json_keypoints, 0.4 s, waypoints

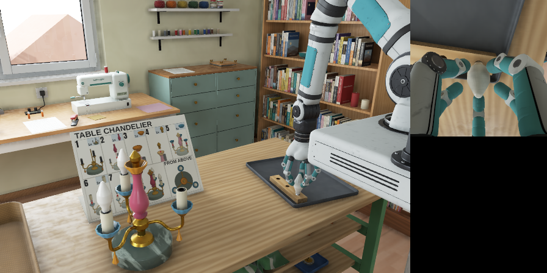R 434 -50 82, 0 0 -100, -59 81 0, 47, tips 0 -31 147, 29 -9 147, 18 25 146, -18 25 147, -30 -10 146. Base. Camera -332 748 628, 82 -46 -34, -49 -87 -1
{"arm": {"points": [433.5, -50.4, 202.5, 453.1, -77.2, 82.4, 414.0, -23.4, 82.5], "thumb": [0.0, -31.3, 146.6], "index": [29.1, -9.3, 146.6], "middle": [18.2, 25.3, 146.4], "ring": [-18.3, 25.4, 146.8], "little": [-30.1, -9.6, 146.3]}, "base": [0.0, 0.0, 0.000]}

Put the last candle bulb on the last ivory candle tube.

{"arm": {"points": [433.8, -50.3, 189.2, 452.0, -74.8, 69.3, 416.4, -25.7, 69.2], "thumb": [0.0, -29.5, 146.5], "index": [25.8, -7.9, 146.1], "middle": [17.0, 22.7, 145.9], "ring": [-15.8, 21.2, 146.3], "little": [-27.4, -9.3, 145.8]}, "base": [-0.1, 0.0, 0.000]}
